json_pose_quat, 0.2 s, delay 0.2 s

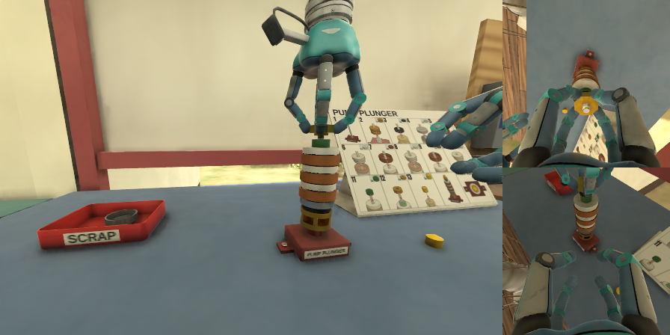R 397 -194 162, 27 70 -65, 51 -68 -53, 44, tips 0 -28 123, 28 0 123, 0 28 123, -29 0 123. L 448 -51 197, 1 0 -100, 18 98 1, 27, tips 0 18 122, 18 0 122, 0 -23 122, -23 0 122. Base. Head 8 10. Camera 170 13 179, 98 14 -17, 14 -99 0
{"right": {"position": [0.397, -0.194, 0.162], "rotation": [0.346, -0.888, -0.195, -0.230], "gripper": 0.044, "thumb": [0.000, -0.028, 0.123], "index": [0.028, 0.000, 0.123], "middle": [0.000, 0.028, 0.123], "ring": [-0.029, 0.000, 0.123]}, "left": {"position": [0.448, -0.051, 0.197], "rotation": [0.006, 0.090, 0.996, 0.003], "gripper": 0.027, "thumb": [0.000, 0.018, 0.122], "index": [0.018, 0.000, 0.122], "middle": [0.000, -0.023, 0.122], "ring": [-0.023, 0.000, 0.122]}, "base": [0.000, 0.000, 0.000], "head": [0.140, 0.167]}

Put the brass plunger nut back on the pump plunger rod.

{"right": {"thumb": [0.000, -0.028, 0.124], "index": [0.029, 0.000, 0.123], "middle": [0.000, 0.029, 0.123]}, "left": {"position": [0.446, -0.051, 0.194], "rotation": [0.002, 0.514, 0.858, 0.007], "gripper": 0.012, "thumb": [0.000, -0.001, 0.112], "index": [-0.010, 0.003, 0.104], "middle": [0.003, 0.006, 0.104], "ring": [0.008, 0.004, 0.104]}}
